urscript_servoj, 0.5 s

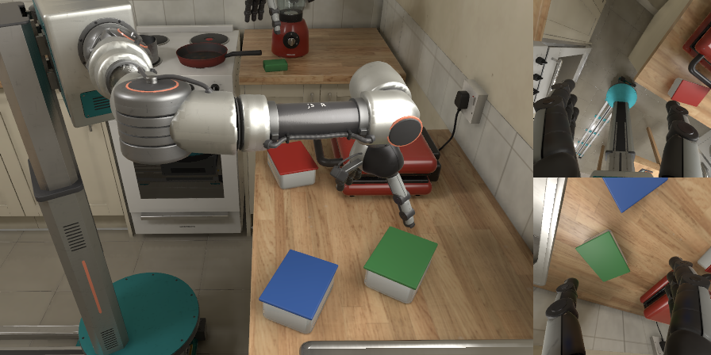R joints 51 102 -56 82 -75 77 63, 411 -685 199, 20 7 -98, -15 99 4, 126, tips 0 -75 145, 23 74 147, 0 74 147, -23 74 147. L joints 109 16 -93 74 -73 97 -31, 557 37 320, 0 0 -100, 0 -100 0, 126, tips 0 76 145, 23 -74 147, 0 -74 147, -23 -74 147. Torso joints 780. Base. Camera -82 -1187 719, 38 73 -57, 88 -47 -1
servoj([0.8910, 1.7788, -0.9781, 1.4339, -1.3048, 1.3476, 1.0969]) # right
rq_move(0) # right
set_thumb([0.000, -0.075, 0.145]) # right
set_index([0.023, 0.074, 0.147]) # right
set_middle([0.000, 0.074, 0.147]) # right
set_ring([-0.023, 0.074, 0.147]) # right
servoj([1.8961, 0.2831, -1.6181, 1.2990, -1.2816, 1.6947, -0.5439]) # left
rq_move(0) # left
set_thumb([0.000, 0.076, 0.145]) # left
set_index([0.023, -0.074, 0.147]) # left
set_middle([0.000, -0.074, 0.147]) # left
set_ring([-0.023, -0.074, 0.147]) # left
set_torso([0.780])
set_base([0.000, 0.000, 0.0000])

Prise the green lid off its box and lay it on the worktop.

servoj([1.1570, 1.5077, -1.1808, 1.0866, -1.5179, 1.4913, 0.7495]) # right
servoj([1.8958, 0.2833, -1.6159, 1.2985, -1.2818, 1.6977, -0.5439]) # left
